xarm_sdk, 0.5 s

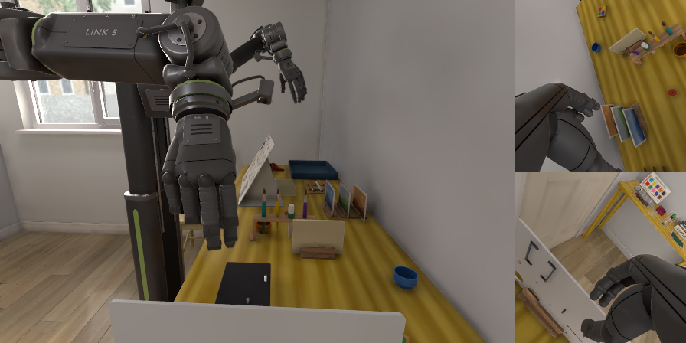R 389 -617 281, 1 11 -99, 32 -94 -10, 22, tips 13 22 104, 20 57 105, 5 57 105, -9 34 56, -18 33 50. L 403 101 440, 6 47 -88, -56 74 36, 81, tips 13 10 103, 18 -89 104, 3 -90 105, -11 -90 102, -24 -88 86. Base. Camera 472 -848 406, -19 95 -25, 98 19 0
right.set_servo_cartesian([389.1, -616.7, 281.2, -174.4, -2.4, 18.6])
right.set_gripper_position(230)
right.move_thumb(12.8, 22.5, 104.0)
right.move_index(19.6, 56.6, 105.2)
right.move_middle(5.1, 57.3, 104.7)
right.move_ring(-8.8, 33.7, 55.5)
right.move_little(-18.1, 32.9, 50.2)
left.set_servo_cartesian([402.7, 101.0, 439.8, 157.8, 18.3, -150.2])
left.set_gripper_position(850)
left.move_thumb(12.7, 10.4, 103.3)
left.move_index(17.7, -89.0, 104.3)
left.move_middle(3.3, -89.5, 105.2)
left.move_ring(-10.5, -90.1, 102.1)
left.move_little(-23.6, -87.9, 85.7)
base.move(0.0, 0.0, 0.0)

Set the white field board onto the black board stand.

right.set_servo_cartesian([428.8, -653.0, 260.8, -176.8, -0.1, 7.8])
right.set_gripper_position(267)
right.move_thumb(12.8, 20.1, 104.2)
right.move_index(19.6, 58.2, 104.9)
right.move_middle(5.1, 59.0, 104.9)
right.move_ring(-8.6, 33.6, 55.9)
right.move_little(-18.0, 32.6, 50.7)
left.set_servo_cartesian([402.8, 101.4, 439.7, 157.7, 18.4, -150.2])
